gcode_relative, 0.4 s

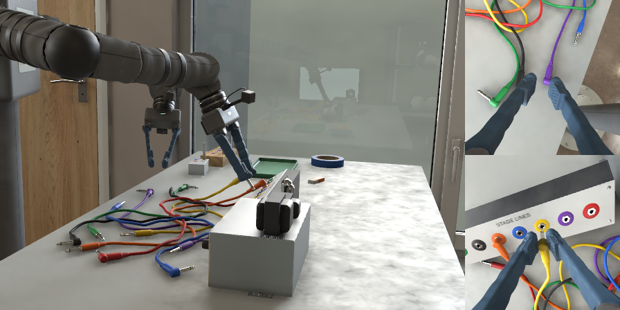R 652 -299 110, 43 -14 -89, -46 -88 -9, 12. L 446 -36 84, -8 -65 -76, -100 4 6, 19. Camera 477 -1558 388, 11 98 -18, 99 -11 2

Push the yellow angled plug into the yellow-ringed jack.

T1 G91 G1 X0.0 Y0.0 Z0.0 A0.0 B0.0 C0.0 S0.3
T2 G91 G1 X-9.2 Y4.3 Z-3.9 A0.6 B-2.7 C-3.2 S19.4
